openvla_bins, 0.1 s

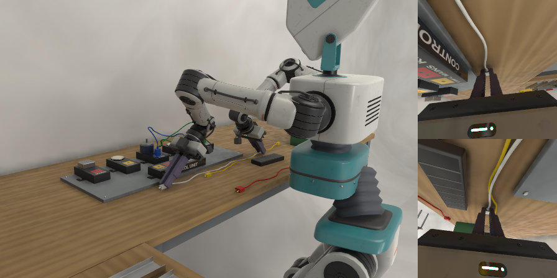R 233 50 1638, 45 57 69, -75 -19 64, 12. L -144 147 1230, -49 80 -33, 74 19 -65, 12. Base. Camera 474, 3 -97 -25

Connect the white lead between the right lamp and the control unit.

127 119 125 127 128 130 0 129 118 126 131 126 127 0 128 128 128
